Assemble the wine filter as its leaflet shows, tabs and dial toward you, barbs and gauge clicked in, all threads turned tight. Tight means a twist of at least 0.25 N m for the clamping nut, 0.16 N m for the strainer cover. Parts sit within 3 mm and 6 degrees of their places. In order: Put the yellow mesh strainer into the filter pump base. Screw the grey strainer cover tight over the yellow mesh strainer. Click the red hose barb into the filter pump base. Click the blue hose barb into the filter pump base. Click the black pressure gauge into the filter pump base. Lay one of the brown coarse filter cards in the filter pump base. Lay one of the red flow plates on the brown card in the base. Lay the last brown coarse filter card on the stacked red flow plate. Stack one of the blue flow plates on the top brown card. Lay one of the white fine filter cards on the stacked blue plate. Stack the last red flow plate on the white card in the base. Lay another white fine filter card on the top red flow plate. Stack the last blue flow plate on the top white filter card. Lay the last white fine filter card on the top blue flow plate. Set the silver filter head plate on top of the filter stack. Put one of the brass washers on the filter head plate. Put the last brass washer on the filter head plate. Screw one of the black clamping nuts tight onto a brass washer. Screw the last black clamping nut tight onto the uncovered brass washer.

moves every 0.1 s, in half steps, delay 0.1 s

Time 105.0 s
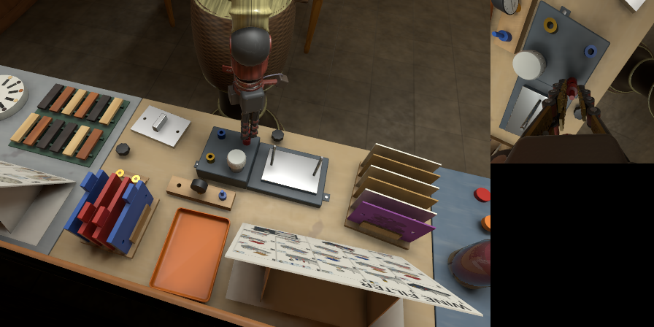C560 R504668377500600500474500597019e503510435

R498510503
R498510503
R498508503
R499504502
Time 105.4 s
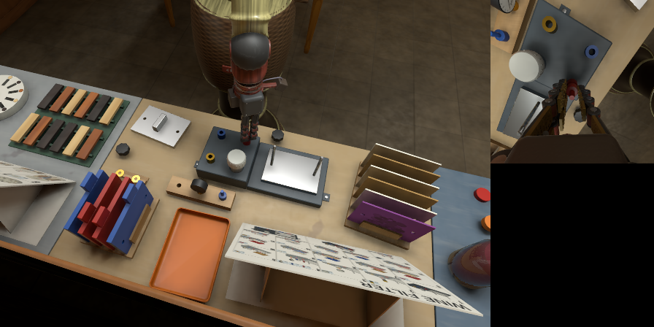C560 R504670377500600500474500597019e503512433

hold
hold
hold
R500498503
R499502502
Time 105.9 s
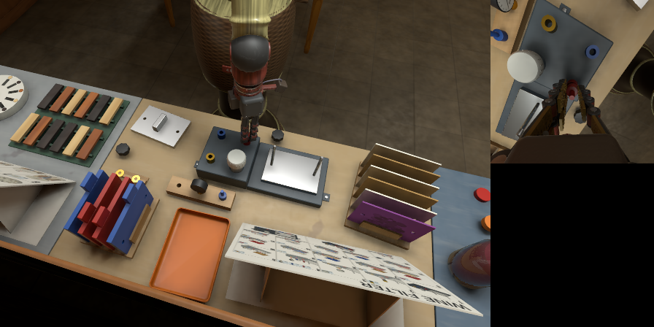C560 R504671377500600500474500597019e503513433

R498508503
R498510503
R498512503
R498516503
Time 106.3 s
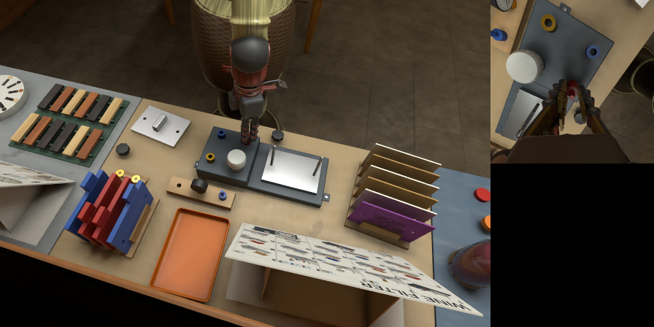C560 R504672377500600500474500597019e503513432

R498522503
R499524504
hold
hold
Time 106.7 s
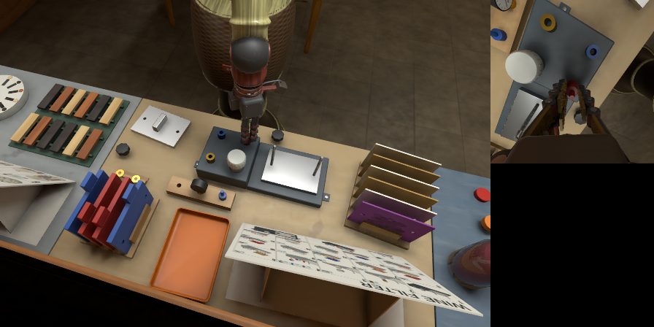C560 R504672377500600500474500597019e503514431

R499498502
hold
hold
hold
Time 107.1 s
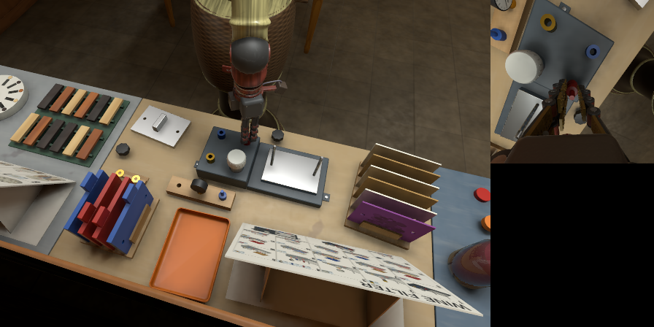C560 R504672377500600500474499597019e503513432

hold
hold
R499496502
R499492502
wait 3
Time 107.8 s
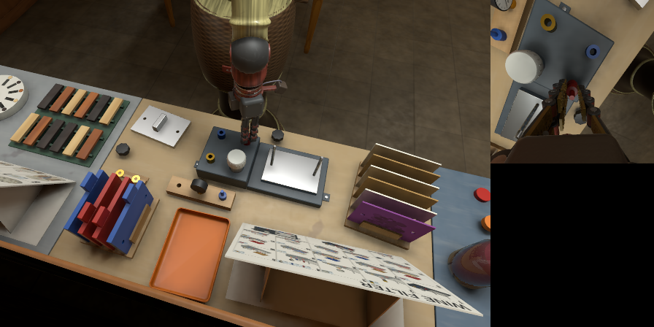C560 R504672377500600500474500597019e503513432

R498496503
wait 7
R499496502500500500519
hold
hold
hold
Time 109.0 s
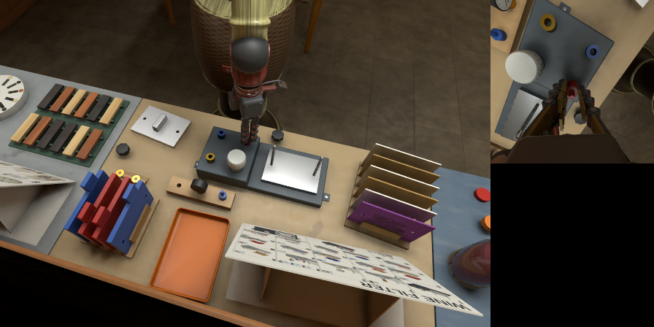C560 R504672377500600500474500597020e503513432

hold
hold
hold
hold
